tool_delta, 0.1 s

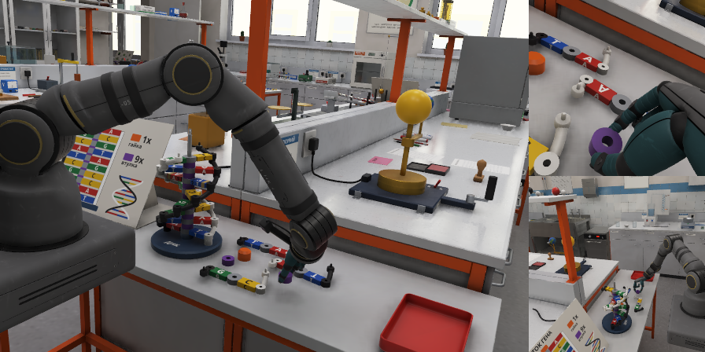R 79 446 845, -36 91 22, 52 0 86, 13, tips 13 21 104, 13 56 105, 6 38 53. Base. Camera 487, 2 27 96, 100 -7 0

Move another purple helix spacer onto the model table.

R497500508500500500487t502515496i501485495m500500500 B500500500
